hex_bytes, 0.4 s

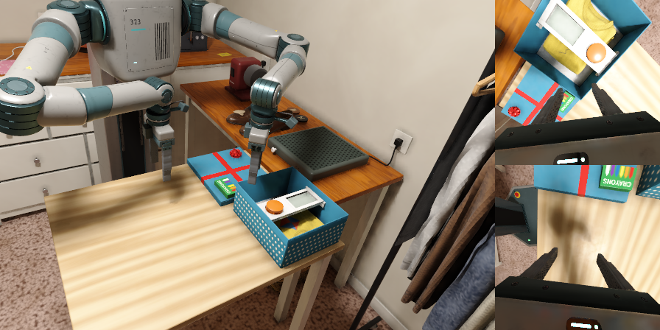R -204 644 891, 0 100 0, 53 0 -85, 98. L 93 598 850, 1 100 -1, -18 0 -98, 71. Base. Camera 765, 7 56 83, 99 -12 0

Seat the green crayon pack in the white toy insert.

8008008008008008003B062D6AF85C8037F9B8B711800800800
